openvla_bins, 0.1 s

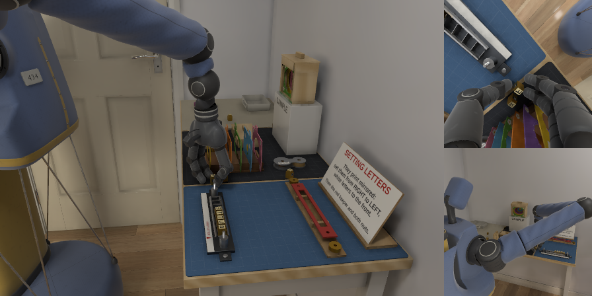R -29 80 926, 5 89 46, -76 -27 60, 22, tips 0 -23 177, 15 21 178, -15 22 178. Base. Camera 481, 0 -91 -41

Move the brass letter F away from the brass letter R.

128 128 128 128 128 128 23 128 129 128 128 127 128 128 127 128 128 128 128
